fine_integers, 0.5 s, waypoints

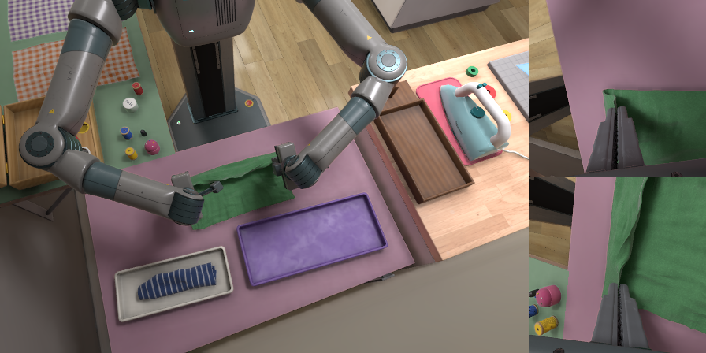R 518 -221 50, -51 2 -86, 86 -1 -51, 2. L 525 73 51, -51 0 -86, 86 -1 -51, 3. Base. Camera 896 -166 1019, -32 18 -93, 35 94 6
51847,-22137,5036,-19278,-18991,5154,240,52473,7264,5099,-19320,-19034,5289,256,0,0,0

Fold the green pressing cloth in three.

53179,-22247,2458,-19092,-18764,5528,1541,53738,7274,2543,-19054,-18790,5626,1456,4,-2,1
